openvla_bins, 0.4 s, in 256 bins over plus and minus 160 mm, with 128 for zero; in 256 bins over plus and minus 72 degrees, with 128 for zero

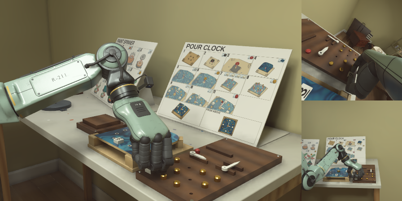R 0 155 704, 0 97 25, 59 20 -78, 6, tips 22 36 129, 24 71 130, 8 52 89, -13 48 79. Camera 1164, 0 -97 -24

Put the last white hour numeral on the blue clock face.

128 128 128 128 128 128 0 129 133 126 129 123 126 128 128 123 128 128 124
